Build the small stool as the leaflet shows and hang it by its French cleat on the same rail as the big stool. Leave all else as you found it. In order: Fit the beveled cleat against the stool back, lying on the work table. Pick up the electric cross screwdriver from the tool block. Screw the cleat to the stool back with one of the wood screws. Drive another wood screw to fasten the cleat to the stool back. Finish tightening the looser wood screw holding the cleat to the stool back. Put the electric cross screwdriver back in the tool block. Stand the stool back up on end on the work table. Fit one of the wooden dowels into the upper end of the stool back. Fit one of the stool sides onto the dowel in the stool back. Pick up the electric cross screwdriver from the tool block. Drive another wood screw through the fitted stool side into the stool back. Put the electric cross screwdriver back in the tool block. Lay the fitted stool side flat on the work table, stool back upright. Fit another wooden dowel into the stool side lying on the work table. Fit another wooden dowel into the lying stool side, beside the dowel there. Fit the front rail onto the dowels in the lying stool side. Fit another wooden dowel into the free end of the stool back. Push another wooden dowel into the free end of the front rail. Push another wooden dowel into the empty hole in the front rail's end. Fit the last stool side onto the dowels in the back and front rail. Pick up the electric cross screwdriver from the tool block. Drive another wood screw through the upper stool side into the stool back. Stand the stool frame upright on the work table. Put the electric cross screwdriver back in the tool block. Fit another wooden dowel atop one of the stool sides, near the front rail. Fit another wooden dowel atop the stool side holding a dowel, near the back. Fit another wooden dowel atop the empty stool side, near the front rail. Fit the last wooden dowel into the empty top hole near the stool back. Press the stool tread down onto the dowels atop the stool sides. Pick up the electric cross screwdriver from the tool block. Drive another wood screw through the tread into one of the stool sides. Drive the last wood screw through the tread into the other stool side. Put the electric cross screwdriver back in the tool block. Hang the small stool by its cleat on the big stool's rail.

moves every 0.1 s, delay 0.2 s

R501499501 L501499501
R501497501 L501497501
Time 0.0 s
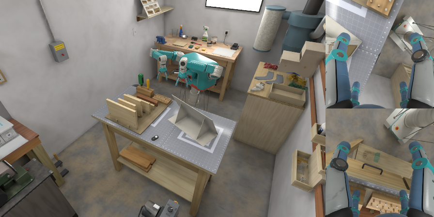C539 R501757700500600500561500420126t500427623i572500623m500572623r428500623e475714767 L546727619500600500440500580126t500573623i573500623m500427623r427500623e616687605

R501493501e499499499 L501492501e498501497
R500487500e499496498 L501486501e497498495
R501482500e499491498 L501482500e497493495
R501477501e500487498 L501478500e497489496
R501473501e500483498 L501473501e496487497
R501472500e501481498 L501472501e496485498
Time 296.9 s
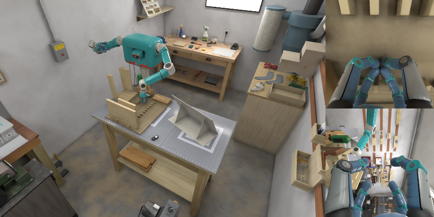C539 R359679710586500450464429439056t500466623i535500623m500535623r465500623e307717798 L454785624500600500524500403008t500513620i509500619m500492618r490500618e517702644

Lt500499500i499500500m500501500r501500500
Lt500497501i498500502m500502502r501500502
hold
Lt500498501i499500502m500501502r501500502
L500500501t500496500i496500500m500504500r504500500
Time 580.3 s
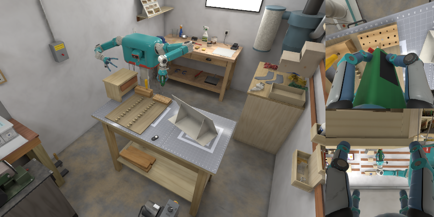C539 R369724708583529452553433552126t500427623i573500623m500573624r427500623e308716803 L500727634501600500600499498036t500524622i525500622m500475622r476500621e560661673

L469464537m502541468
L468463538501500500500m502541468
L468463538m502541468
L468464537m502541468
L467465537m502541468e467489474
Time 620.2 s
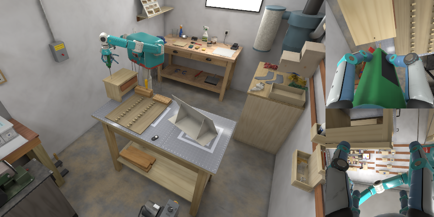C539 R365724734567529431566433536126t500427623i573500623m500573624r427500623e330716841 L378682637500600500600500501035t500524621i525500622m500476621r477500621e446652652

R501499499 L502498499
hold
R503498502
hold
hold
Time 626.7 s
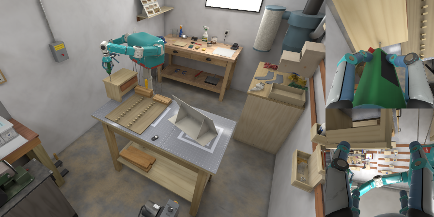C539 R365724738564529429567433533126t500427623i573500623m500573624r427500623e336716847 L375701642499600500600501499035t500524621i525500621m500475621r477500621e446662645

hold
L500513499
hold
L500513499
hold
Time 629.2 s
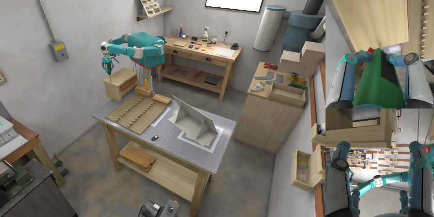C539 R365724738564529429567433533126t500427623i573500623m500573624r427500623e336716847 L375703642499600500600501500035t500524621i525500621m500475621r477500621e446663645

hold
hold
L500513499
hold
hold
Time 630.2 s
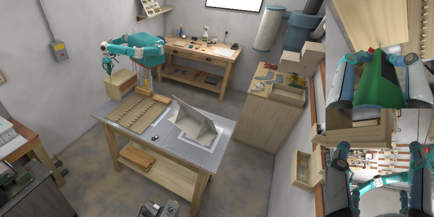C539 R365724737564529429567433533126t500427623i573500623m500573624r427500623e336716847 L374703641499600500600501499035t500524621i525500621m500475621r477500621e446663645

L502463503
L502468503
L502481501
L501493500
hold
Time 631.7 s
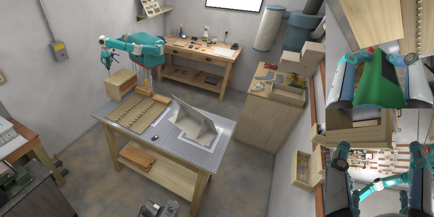C539 R365724737564529429567433533126t500427623i573500623m500573624r427500623e336716847 L374689641500600501600500498035t500524621i525500621m500475621r477500621e443656649

B502500516
B505500535
L503498499 B507501551
R501499498 B508503560
B509504564
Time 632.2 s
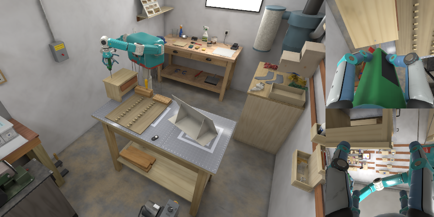C539 R365724731569529433564433538126t500427623i573500623m500573624r427500623e331716841 L381689637500600500600500504035t500524621i525500621m500475621r477500621e447656648

B510506561
B509509551
B507511535
B504513518
hold
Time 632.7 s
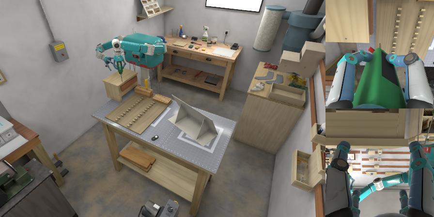C539 R371724709583529452554433552126t500427623i573500623m500573624r427500623e310716807 L408690620500600501596500528035t500524621i525500621m500475621r477500621e471656648

R501498505 L500496505
hold
hold
hold
hold
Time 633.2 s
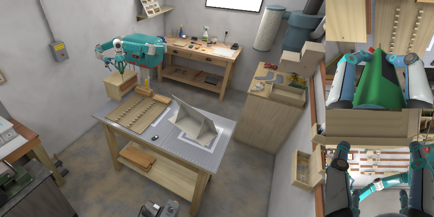C539 R371724708583529453553433553126t500427623i573500623m500573624r427500623e308716803 L410689620500600501596500529035t500524621i525500621m500475621r477500621e473656648

hold
hold
hold
hold
R498503498499500499500 L503500505500502500500 B500500500
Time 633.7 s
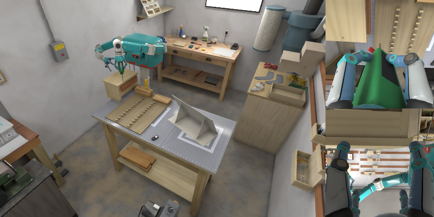C539 R371724708583529453553433553126t500427623i573500623m500573624r427500623e308716803 L409690620500600501596500529035t500524621i525500621m500475621r477500621e473656649

R496509494498500497500 L507504510500504500500
R492518488497501494500 L513510518500508500500
R488526482496501491500 L517515526500512500500
R484535476494501488500 L521520534500516500500
R483540472493502487500e527542478 L525525539500519500500
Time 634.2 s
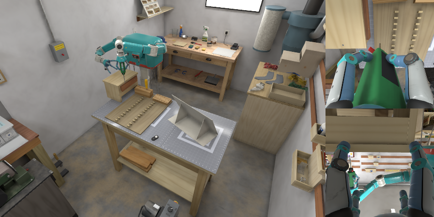C539 R368730704585522452549432554126t500427623i573500623m500573624r427500623e311722802 L413694625500600500598500520035t500524621i525500621m500475621r477500621e478658646

R489536473494502489500e525533476 L527527541500520500500
R495527477495502492500e520524477 L528526542501520500500
R499514487497501495500 L527526542501520500500
L526527542501520500500e523510498
R500499501 L526527542500520499500
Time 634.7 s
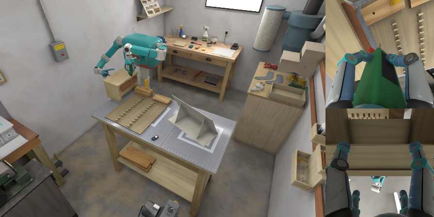C539 R362748690586499449536429561126t500427623i573500623m500573624r427500623e324742790 L426708646500600500599500485035t500524621i525500621m500475621r477500621e496666641

L526526540500519499500
L520526531501515500500
L513524520501509500500
L506514510501505500500
L502503504
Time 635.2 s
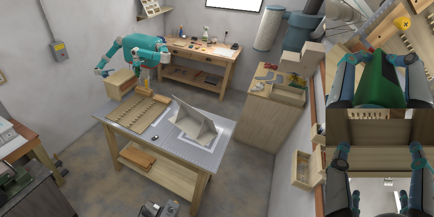C539 R362748689586499449536429561126t500427623i573500623m500573624r427500623e325743789 L439724665500600500589500454035t500524621i525500621m500475621r477500621e506672640

L500498501500500500500
hold
L501498501
L502501500
L503505499
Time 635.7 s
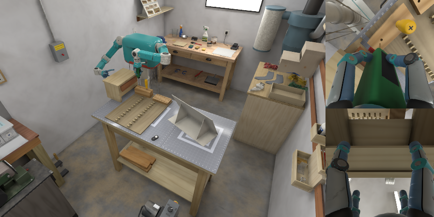C539 R362748689586499449536429561126t500427623i573500623m500573624r427500623e325743789 L439727667500600501588500452035t500524621i525500621m500475621r477500621e507674640

L504509498
L504511498
L503510499
L501506500
L501502501
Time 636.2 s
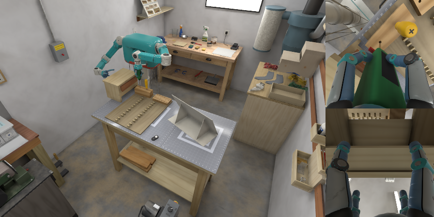C539 R362748689586499449536429561126t500427623i573500623m500573624r427500623e325743789 L441732666500600501588500452035t500524621i525500621m500475621r477500621e508677640

hold
hold
hold
L500499501
L500501501
L500502501
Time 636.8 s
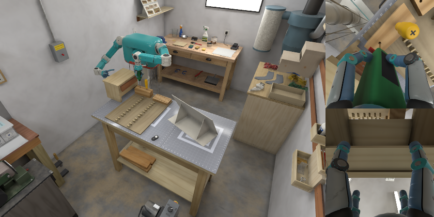C539 R362748689586499449536429561126t500427623i573500623m500573624r427500623e325743789 L441733666500600501588500452035t500524621i525500621m500475621r477500621e509678640

L500502501
L500503501
L501503501
L501503501
L501503501
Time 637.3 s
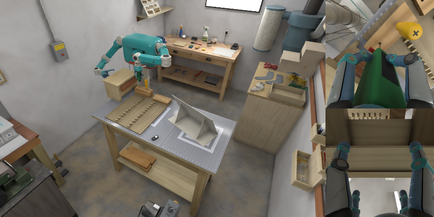C539 R362748689586499449536429561126t500427623i573500623m500573624r427500623e325743789 L441736666500600501588500452035t500524621i525500621m500475621r477500621e509680640

L501504501
L500506501500500499500
L500498500500500500500
L500492500
hold
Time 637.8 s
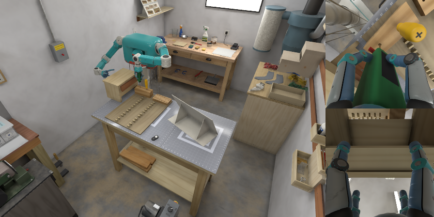C539 R362748689586499449536429561126t500427623i573500623m500573624r427500623e325743789 L441738666501600501588500452035t500524621i525500621m500475621r477500621e508681640

hold
hold
hold
hold
L501500501
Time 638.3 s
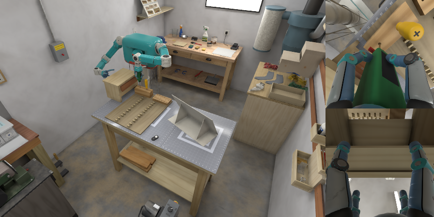C539 R362748689586499449536429561126t500427623i573500623m500573624r427500623e325743789 L441737666500600501588500452035t500524621i525500621m500475621r477500621e509680640

L500502501
L500503501500500499500
L500503501
L501503501
L501502501
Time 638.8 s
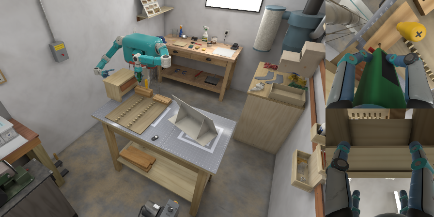C539 R362748689586499449536429561126t500427623i573500623m500573624r427500623e325743789 L441738666501600501588499452035t500524621i525500621m500475621r476500621e508681640

L501502501
L500501501
L500500501
hold
hold
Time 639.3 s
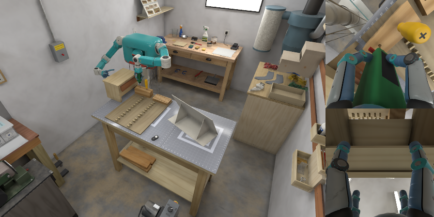C539 R362748689586499449536429561126t500427623i573500623m500573624r427500623e325743789 L441740666501600501588500452035t500524621i525500621m500475621r476500621e508683640

hold
L500503501
L500509501
L501513500
L501515501
L501513501
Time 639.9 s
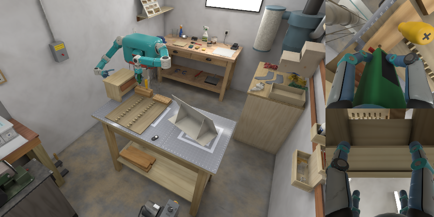C539 R362748689586499449536429561126t500427623i573500623m500573624r427500623e325743789 L441743666501600501588499452035t500524621i525500621m500475621r476500621e508684640

L501508501
L500503501
hold
hold
hold
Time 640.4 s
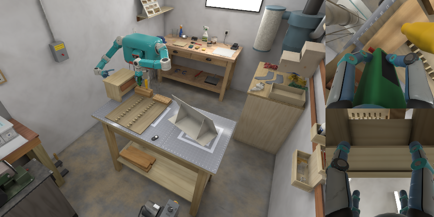C539 R362748689586499449536429561126t500427623i573500623m500573624r427500623e325743789 L441749666501600501588500452035t500524621i525500621m500475621r476500621e508688640

hold
hold
L501497500
hold
hold
L500498500
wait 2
L501499501
L501501501t500477487i466500479m500533479r532500479
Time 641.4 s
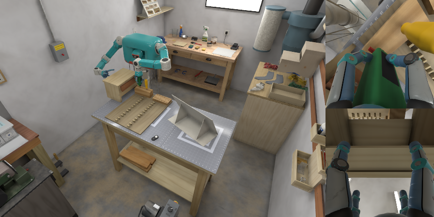C539 R362748690586499449536429561126t500427623i573500623m500573624r427500623e325743789 L441749665501600501588500452035t500524621i525500621m500475621r477500621e508688640

Lt500492497i487500495m500513495r513500495
Lt500501500i501500500m500499500r500500501
Lt500502500i502500500m500498500r498500500
Lt500503500i502500500m500498500r498500500
Lt500503500i503500500m500497500r497500500
Lt500506501i506500501m500494501r493500501
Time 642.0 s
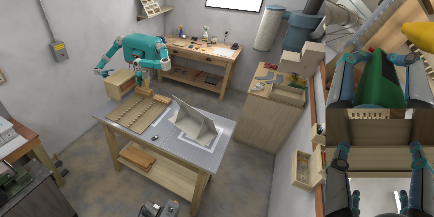C539 R362748690586499449536429561126t500427623i573500623m500573624r427500623e325743789 L441750666501600501588500452040t500526622i528500622m500473622r474500622e508688640

Lm500494501r493500501
Lt500504501
Lr497500501
Lt500502500i501500500
Lt500501500
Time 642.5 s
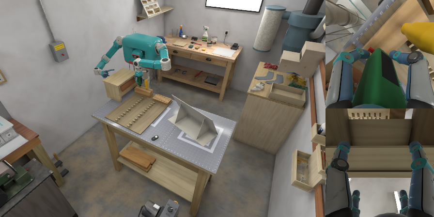C539 R362748690586499449536429561126t500427623i573500623m500573624r427500623e325743789 L441750666501600501588499452053t500533623i533500623m500467623r467500622e508688640

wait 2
R504499498 L500495500
R509498496 L500489500
R514498494 L500480500
R517498492t500501500i499500500m500499500r502500500 L501471501
R518498490500499501500t500505501i493500502m500493502r508500502 L500464501
R518498490500499500500t500503500i497500500m500497500r503500500 L500462501
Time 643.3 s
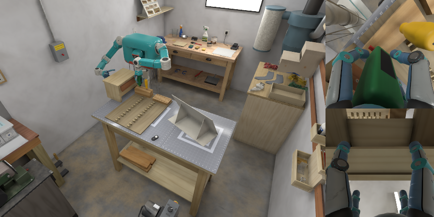C539 R366748688586499449536429561126t500427623i573500623m500573624r427500623e326744788 L441746665501600501588499452055t500534623i534500623m500466623r466500623e508686640

R516499491499500498500t500510503i485500504m500485504r514500504 L500464501
R513499493497500496500t500501499i500500498m500501498r500500498 L501468501
R507500497494500492500t500505501i492500502m500492502r508500502e514511495 L501476501
R504500499493501488500t500518502i470500502m500472502r528500502 L501485501
R502499500493501488500t500533502i450500498m500451498r549500498 L500493501
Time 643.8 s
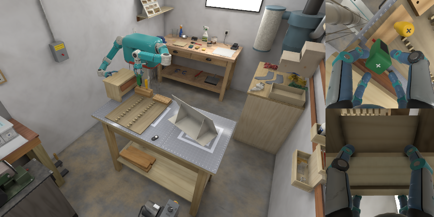C539 R374748683586496449533430563115t500435625i565500625m500563626r437500626e330747782 L441727665501600501588499452055t500534623i534500623m500466623r466500623e508676640

R502499500494500489500t500525502i461500500m500463500r536500500
R502499500495499491500t500516502i473500502m500477502r523500501e521512494
R501499500496500494500t500509502i484500503m500488502r513500502
Rt500505501i491500502m500495501r506500501
R501499501t500503501i496499502m500498501r501499501
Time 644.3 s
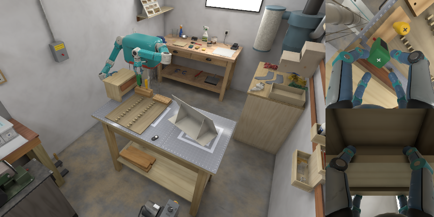C539 R375748682584476451521432570109t500437625i561500625m500559626r441500626e339753781 L441724666501600501588499452055t500534623i534500623m500466623r466500623e508674640

Rt500507502i491499502m501493502r507499502
Rt500521503i468499502m501470502r530499502
Rt500537500i445499494m501446494r554499493
Rt500542498i440499490m500441490r560499489
Ri442499490r557499489
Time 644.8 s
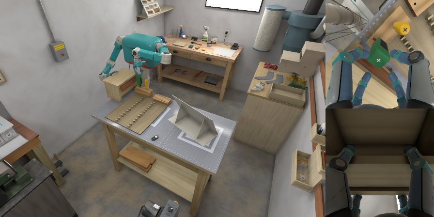C539 R375748682583474451520432570109t500437625i560500626m500559626r441500626e340754780 L441724666501600501588499452055t500534623i534500623m500466623r466500623e508674640

Ri443499490r555499490
Ri443499490r555499490
hold
Ri444499490r555499490
Ri444499490m501446491r555499490
R500497501498499497500i444498490r555498490
R500494501i444498490r555498490
R500490501498500497500i444498490r555498489
R500486501498499496500i444498491m501446491r555498490
R500481501497499495500i444498491m501446491r555498490
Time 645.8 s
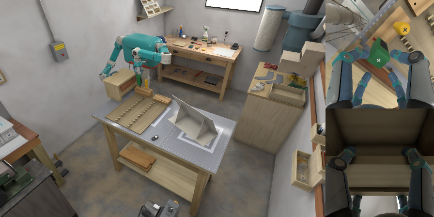C539 R376747682583473451520432571106t500438625i559500625m500557626r443500626e341754780 L441724665501600501588499452055t500534623i534500623m500466623r466500623e508674640

R501479502i444497490m501448491r554497490
R502479502496500494500t500540499m500445490r555500489
R503478501495500493500
R503481500
R503485501496500493500
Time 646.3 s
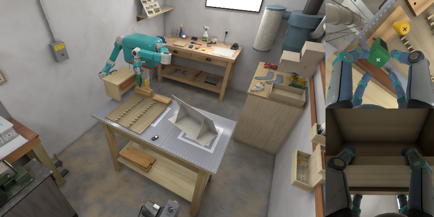C539 R375742682583473451519432571106t500437624i558500625m500556626r444500626e339754781 L441724665501600501588499452055t500534623i534500623m500466623r466500623e508674640

R502490502
hold
hold
hold
hold
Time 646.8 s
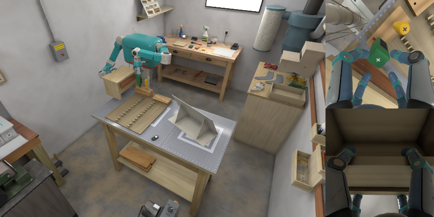C539 R375738682582470451518432571106t500437624i558500625m500556626r444500626e339754781 L441724665501600501588499452055t500534623i534500623m500466623r466500623e508674640

hold
R503492502
R503491503
R502492503495499493500
R502493502
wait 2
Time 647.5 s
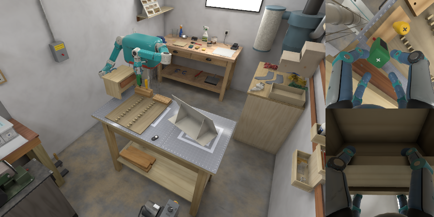C539 R375738682582469452517433572106t500437624i558500625m500556626r444500626e340754781 L441724665501600501588499452055t500534623i534500623m500466623r466500623e508674640

hold
R502490502496500493500 L501493502499499501500t500503500i503500500m500496500r497500500
R502485501496501492500 L501486501498499503500t500505500i505500500m500495500r495500500
R501478501496502492500 L500477500497498505500t500507500i507500500m500493500r493500500
R501472501496503493500 L499469500497497507500t500504500i504500500m500496500r496500500
R500466501496504494500 L498464501496496507500t500506500i506500500m500493500r494500500
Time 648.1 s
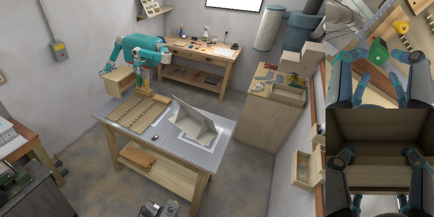C539 R375736682581467452516433573106t500437624i558500625m500556626r444500626e340754780 L441721665499600499588500453060t500537623i536500623m500464623r464500623e509672641

R500462500496505495500e491495503 L498463501496496508500m500495500e508479506
R499460500496506495500e489493503 L499463500496496508500t500506500i507500500m500493500r493500500
R499459500497506494500e495497501 L499463500496496508500t500503500i504500500m500496500r496500500
R500458499497506494500e498499498 L498463500496496508500t500506500i507500500m500494500r493500500
R500459499496506495500e498498497 L498463500496496508500t500503500i504500500m500496500r496500500
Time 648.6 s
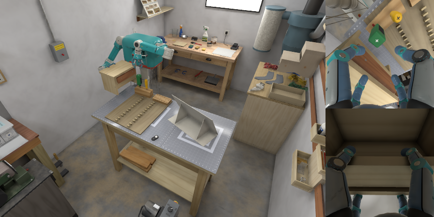C539 R374721681576467445523433571106t500437624i558500625m500556626r444500626e334750783 L439704664486599492591510459076t500545623i544500623m500455623r456500623e513662643

R500462499495506495500e498498496 L499463499495496508500t500506500i507500500m500494500r493500500
R499465499496507495500e498498496 L499463500495496507500t500503500i503500500m500496500r497500500
R499469499496507495500e499499496 L499463500496496507500t500507500i507500500m500493500r493500500
R499471498496507496500e499498496 L498463500496496508500t500503500i503500500m500497500r497500500
R499475497496508496500e500499496 L498463500496496508500t500507500i507500500m500493500r493500500
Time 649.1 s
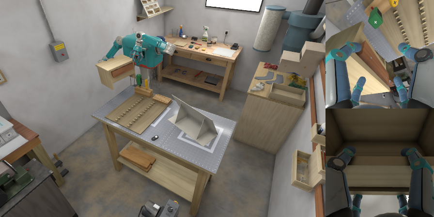C539 R372704679568467435530432567106t500437624i557500625m500556626r444500626e326744782 L437684662473595482591520465091t500552623i552500623m500448623r448500623e516654647

R499477497495508496500e499499496 L499463500496496508500t500502500i502500500m500498500r498500500
R499480497495507496500e499500496 L499463500495496508500t500506500i507500500m500493500r493500500
R500481497495507496500e500500494 L498463500495496508500t500502500i502500500m500498500r498500500
R500483497496507496500e500499495 L498463501496496508500t500507500i507500500m500493500r493500500
R500483497495507496500e499498494 L499463501496496508500t500502500i503500500m500498500r498500500
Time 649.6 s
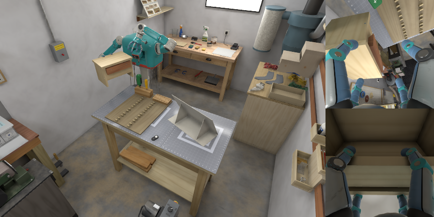C539 R369694677559467426540432562105t500437624i557500625m500556626r444500626e318735782 L435665660461588473590530470104t500559623i559500623m500441623r441500624e517647650

R500484496495507497500e497496494 L499463500495496508500t500507500i508500500m500492500r492500500
R500485497494507497500e498495494 L498463500495496508500t500502500i503500500m500497500r497500500
R501485497494506497500e495492494 L498463501496496508500t500507500i507500500m500492500r493500499
R501485498493506496500e492485493 L499464501496496508500t500502500i502500500m500498500r498500500
R501483498492506496500e489479493 L499465501496496508500t500505500i504500500m500496500r495500500
